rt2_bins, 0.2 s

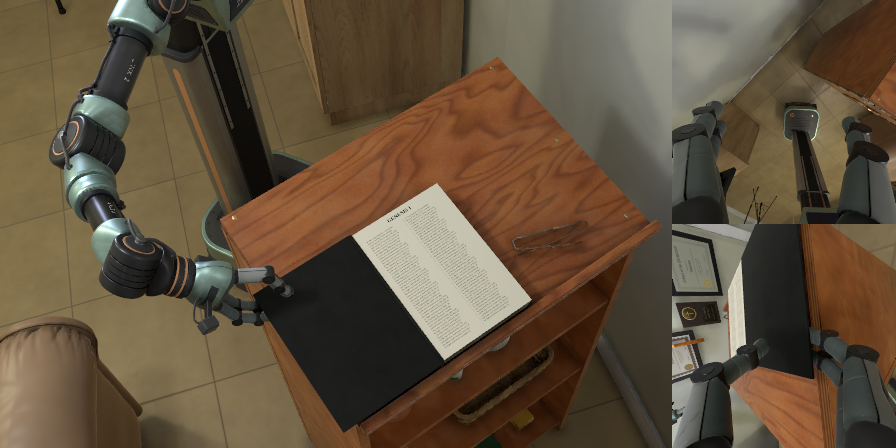R 543 -617 1147, 63 44 -64, -46 -45 -77, 34, tips 0 -25 144, 12 27 146, -12 26 146. L 659 236 1307, 0 0 -100, 0 -100 0, 126, tips 0 75 145, 12 -74 147, -12 -74 147. Camera 1000 -1009 2176, -35 44 -82, 87 49 -11

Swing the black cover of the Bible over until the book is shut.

0 138 134 155 101 118 144 238 128 134 126 128 123 126 128 123 127 128 128 128 128 128 128 0 128 128 128 128 128 128 128 128 128
